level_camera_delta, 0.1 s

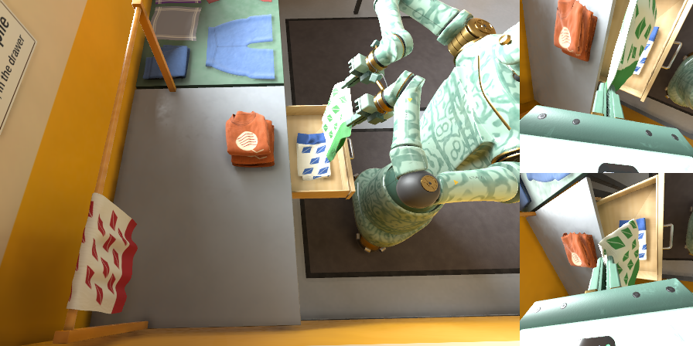R 294 826 711, -49 87 5, 87 49 1, 4. L 294 826 555, -49 87 5, 87 49 2, 3. Base. Camera 1896, -1 91 41, 100 1 0

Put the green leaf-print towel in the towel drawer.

R504518500499500499499 L504519500500500499497 B500500500
